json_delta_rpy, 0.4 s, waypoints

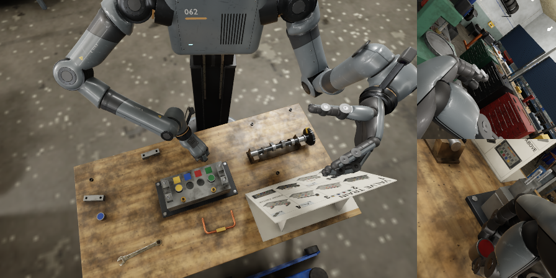R 325 -64 851, 0 0 -100, 68 74 0, 23, tips 16 25 123, 25 64 125, 6 63 124, -13 40 61. L 523 192 1411, 14 -99 -4, -99 -14 8, 96, tips 17 13 122, 29 -106 123, 6 -107 125, -18 -107 121. Base. Camera 720 -25 1819, -43 0 -90, 1 100 0

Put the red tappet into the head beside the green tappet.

{"right": {"position": {"x": 0.2, "y": -0.2, "z": 3.1}, "rotation": {"roll": 0.0, "pitch": 0.1, "yaw": 0.0}, "grip": 0.09, "thumb": {"thumb_x": 2.0, "thumb_y": 13.5, "thumb_z": -3.0}, "index": {"index_x": -1.0, "index_y": -7.1, "index_z": -1.9}, "middle": {"middle_x": 0.0, "middle_y": -4.7, "middle_z": -1.7}, "ring": {"ring_x": 0.0, "ring_y": 1.2, "ring_z": -3.7}}, "left": {"position": {"x": -0.1, "y": 0.1, "z": 0.0}}, "base": {"forward": 0.1, "left": 0.0, "turn_left": 0.0}}
